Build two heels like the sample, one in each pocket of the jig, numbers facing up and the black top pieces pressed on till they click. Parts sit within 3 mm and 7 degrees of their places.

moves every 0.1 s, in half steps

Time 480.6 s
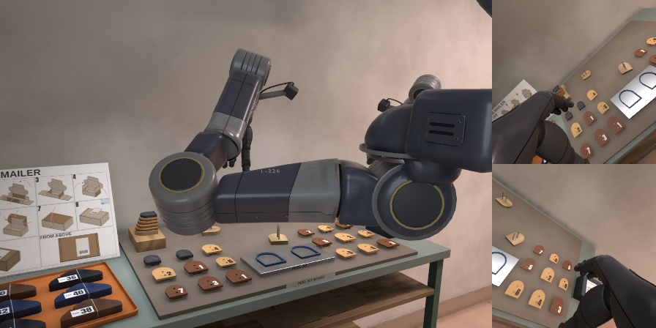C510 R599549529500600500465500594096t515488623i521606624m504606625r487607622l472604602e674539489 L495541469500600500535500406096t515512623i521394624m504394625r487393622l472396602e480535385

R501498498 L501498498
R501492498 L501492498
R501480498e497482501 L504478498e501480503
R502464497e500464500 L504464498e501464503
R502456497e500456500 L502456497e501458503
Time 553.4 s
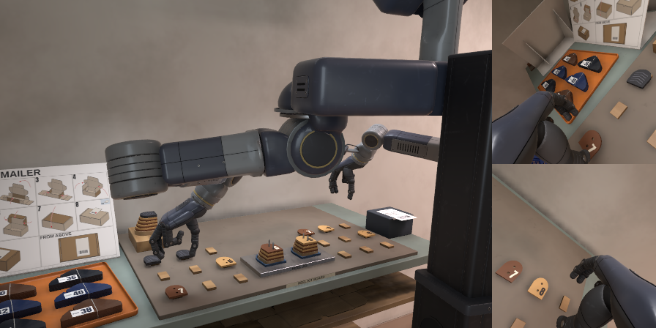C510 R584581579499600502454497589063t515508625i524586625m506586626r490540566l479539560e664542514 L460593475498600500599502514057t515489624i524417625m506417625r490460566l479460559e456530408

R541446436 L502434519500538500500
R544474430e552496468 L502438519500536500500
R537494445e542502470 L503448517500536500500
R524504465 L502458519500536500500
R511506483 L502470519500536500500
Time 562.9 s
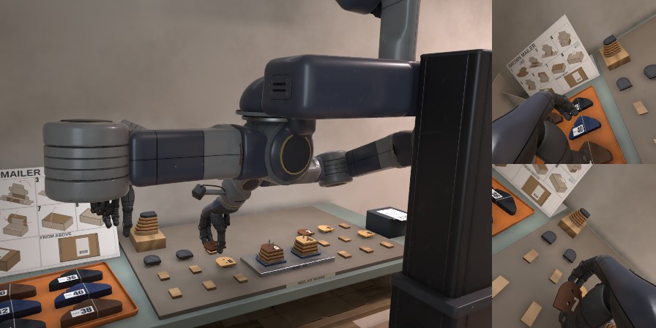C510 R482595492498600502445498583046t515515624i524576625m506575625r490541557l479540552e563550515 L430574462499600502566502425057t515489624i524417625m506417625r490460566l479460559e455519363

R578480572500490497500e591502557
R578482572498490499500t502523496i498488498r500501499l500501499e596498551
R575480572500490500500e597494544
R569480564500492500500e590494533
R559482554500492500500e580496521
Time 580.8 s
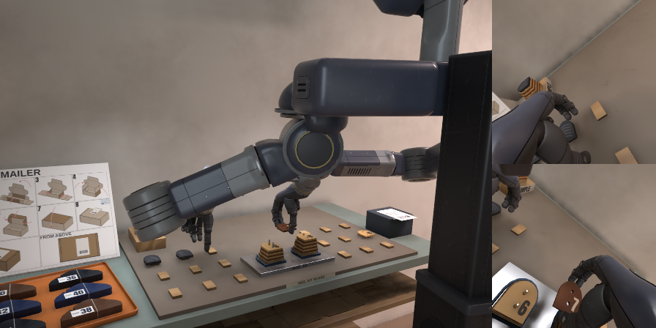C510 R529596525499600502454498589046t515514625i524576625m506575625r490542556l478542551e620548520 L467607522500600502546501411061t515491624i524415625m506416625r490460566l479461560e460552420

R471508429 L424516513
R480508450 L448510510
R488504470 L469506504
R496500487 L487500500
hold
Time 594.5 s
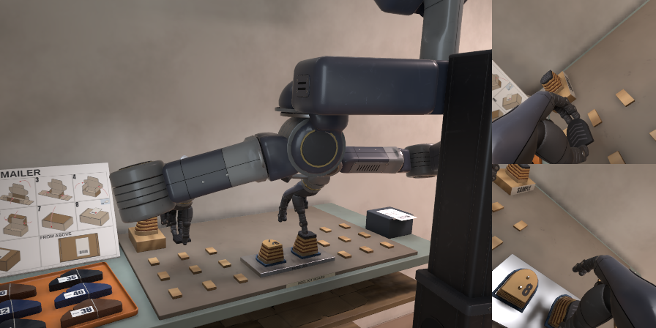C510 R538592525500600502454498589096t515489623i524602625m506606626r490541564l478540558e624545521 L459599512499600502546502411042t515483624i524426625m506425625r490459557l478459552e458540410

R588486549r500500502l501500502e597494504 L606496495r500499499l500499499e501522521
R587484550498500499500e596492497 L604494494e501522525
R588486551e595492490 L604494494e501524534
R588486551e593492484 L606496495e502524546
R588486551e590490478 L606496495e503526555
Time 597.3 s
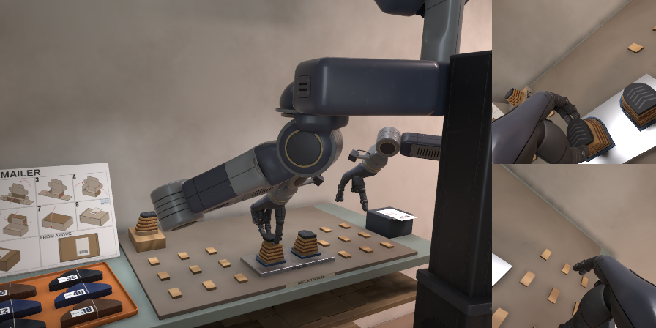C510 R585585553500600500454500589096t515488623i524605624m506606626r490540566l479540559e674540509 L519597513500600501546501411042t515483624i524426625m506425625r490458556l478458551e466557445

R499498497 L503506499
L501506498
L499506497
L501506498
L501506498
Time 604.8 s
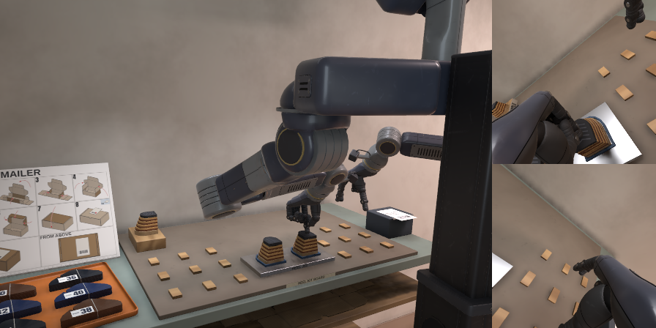C510 R585585553500600500454500589096t515488623i524605624m506606626r490540566l479540559e674540509 L545598526500600503547502412000t521456580i518458622m506457574r490460567l477461560e485560473

Li499493502
Li499492503
Li498489504
L505520489i498488504
L505506489i498487504e502494505
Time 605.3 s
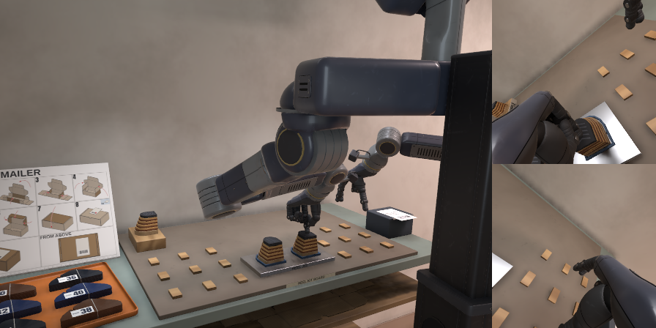C510 R585585553500600500454500589096t515488623i524605624m506606626r490540566l479540559e674540509 L545598526500600501547501411000t521456580i518456623m506457574r490460567l477461560e485560473

L500478491i498489503e499484511
L490450493i498491502e493478510
L462440483i499496501e471478487
L433450469i500501500e447482458
L415472460e434490431
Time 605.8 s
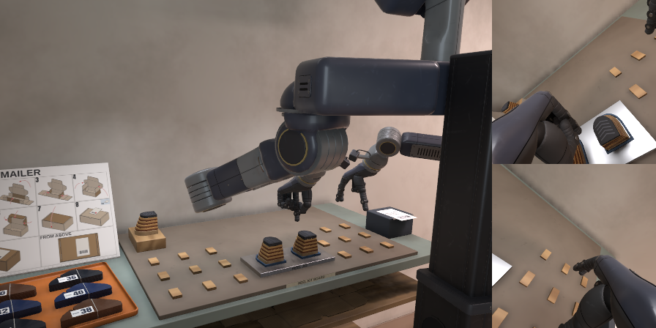C510 R585585553500600500454500589096t515488623i524605624m506606626r490540566l479540559e674540509 L535587521500600500546500411000t521456580i517452625m506457574r490460567l477461560e479555470

L407488458e433494410
L406496459e438496397
L406498459e447494388
L406498459e455492381
L406496459e467490378
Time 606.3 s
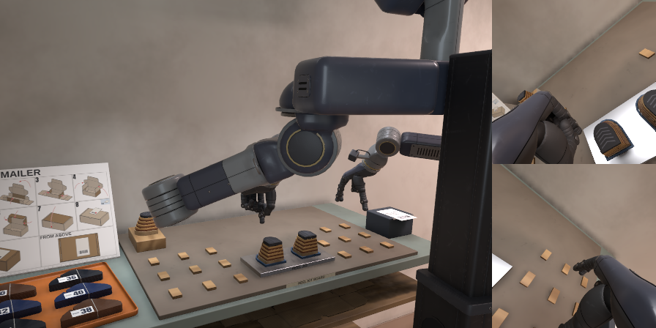C510 R585585553500600500454500589096t515488623i524605624m506606626r490540566l479540559e674540509 L509586510500600500546500411000t521456580i517452625m506457574r490460567l477461560e463553441

L406496459e479490377
L404496459e490488378
L406496459e500486384
L408494460e511484394
L416494462e515484411
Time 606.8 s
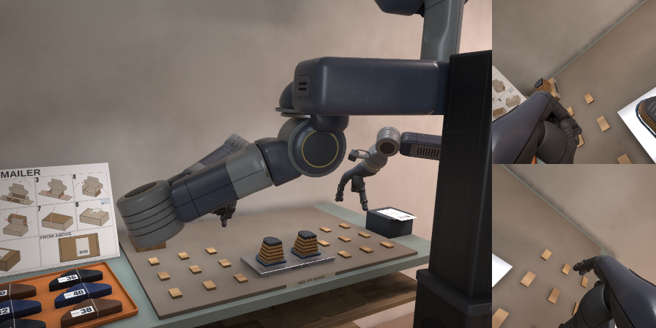C510 R585585553500600500454500589096t515488623i524605624m506606626r490540566l479540559e674540509 L484585500500600500546500411000t521456580i517452625m506457574r490460567l477461560e461550409

L429496468e516488432
L451498477e513492457
L471498486
L487500494
hold
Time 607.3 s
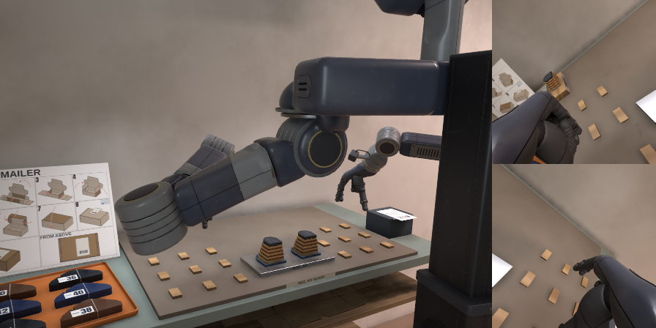C510 R585585553500600500454500589096t515488623i524605624m506606626r490540566l479540559e674540509 L474585496500600500546500411000t521456580i517452625m506457574r490460567l477461560e464548397

hold
hold
L502498496
hold
hold
hold
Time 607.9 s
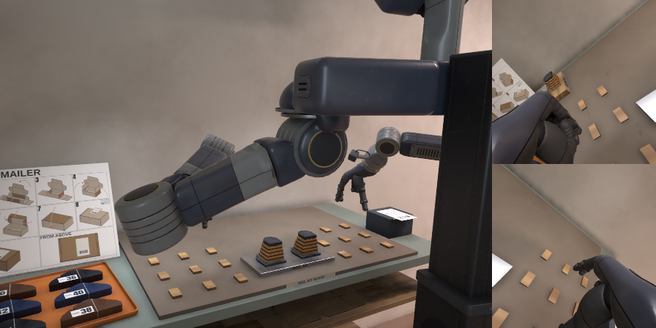C510 R585585553500600500454500589096t515488623i524605624m506606626r490540566l479540559e674540509 L474585496500600500546500411000t521456580i517452625m506457574r490460567l477461560e464548397

hold
hold
hold
hold
hold
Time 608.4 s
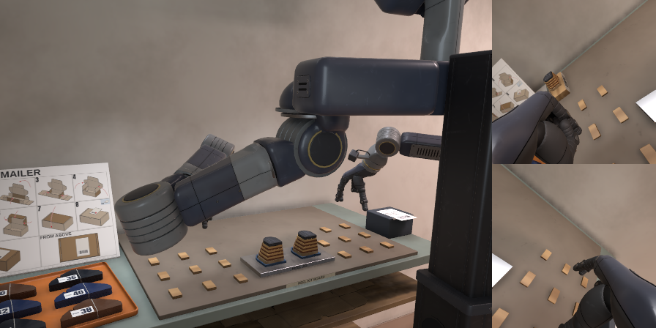C510 R585585553500600500454500589096t515488623i524605624m506606626r490540566l479540559e674540509 L474585496500600500546500411000t521456580i517452625m506457574r490460567l477461560e464548397

done
